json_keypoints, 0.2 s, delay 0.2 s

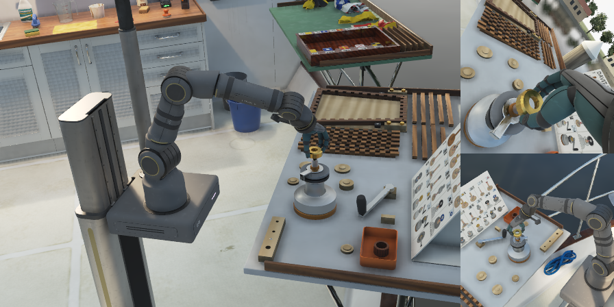R 511 128 206, 0 0 -100, 57 82 0, 41, tips 13 11 105, 18 65 105, 3 64 105. Base. Camera 727 -1302 1003, -28 83 -48, 96 28 -8
{"arm": {"points": [511.3, 128.3, 325.8, 493.8, 103.1, 205.8, 528.6, 153.7, 205.8], "thumb": [13.0, 10.5, 104.6], "index": [18.0, 65.2, 105.1], "middle": [3.4, 63.9, 105.1]}, "base": [0.0, 0.0, 0.000]}

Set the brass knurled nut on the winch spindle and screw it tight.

{"arm": {"points": [510.9, 129.3, 311.6, 497.3, 109.9, 191.6, 523.9, 148.6, 191.5], "thumb": [13.7, 22.2, 103.5], "index": [17.7, 57.6, 104.1], "middle": [3.5, 59.7, 104.1]}, "base": [0.0, 0.1, 0.000]}
